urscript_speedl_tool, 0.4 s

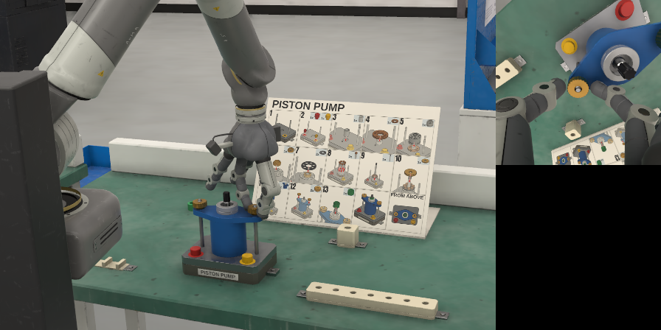R -11 594 1556, 0 100 0, -53 0 84, 33, tips 0 -29 176, 30 125 157, 0 27 178, -30 125 157. Base. Camera 745, -1 31 95, 100 4 0

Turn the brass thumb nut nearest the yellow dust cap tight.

speedl(in_tool([0.000, 0.001, 0.000, 0.00, 0.00, -0.03]), a=5)
rq_move(208)
set_thumb([0.000, 0.008, 0.000])
set_index([0.000, 0.000, 0.000])
set_middle([0.000, -0.010, 0.001])
set_ring([0.000, 0.000, 0.000])
set_base([0.000, 0.000, 0.000])
